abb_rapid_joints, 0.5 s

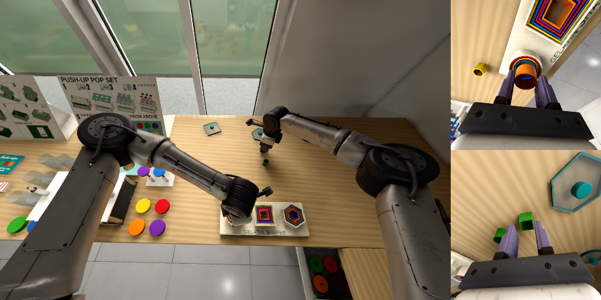R joints 87 21 -108 67 95 -72 -26, 640 -141 53, 0 0 -100, 95 -32 0, 31. L joints 90 13 -106 122 82 -77 40, 330 -20 90, 0 0 -100, -94 -33 0, 38. Torso joints 310. Base. Camera 229 7 626, 54 5 -84, 10 -100 0
T_ROB_R: MoveAbsJ [87.5,20.9,-107.5,66.7,95.3,-72.1,-26.3], vmax, fine, tool0;
T_ROB_R: g_MoveTo 31.4;
T_ROB_L: MoveAbsJ [90.4,12.6,-105.7,122.2,82.0,-76.5,39.6], vmax, fine, tool0;
T_ROB_L: g_MoveTo 38.3;
Set_torso [310.4];
Set_base [0.0,0.0,0.0];

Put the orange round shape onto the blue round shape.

T_ROB_R: MoveAbsJ [87.2,20.5,-107.4,65.9,95.1,-72.0,-26.6], vmax, fine, tool0;
T_ROB_L: MoveAbsJ [90.2,12.7,-105.8,122.2,81.8,-76.5,39.6], vmax, fine, tool0;
T_ROB_L: g_MoveTo 37.1;
